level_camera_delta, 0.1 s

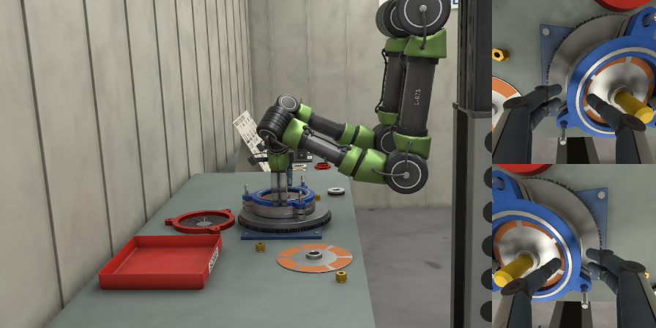R 96 420 1693, -1 100 -9, 13 9 99, 36, tips 0 -27 145, 12 26 146, -12 26 146. L 73 419 1531, 1 100 8, 14 -8 99, 36, tips 0 27 146, 12 -26 147, -12 -26 147. Base. Camera 519, -1 20 98, 100 6 0

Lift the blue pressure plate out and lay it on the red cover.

R500514500500500500501t500500500i500500500m500500500 L500514500500500500499t500500500i500500500m500500500 B500500500
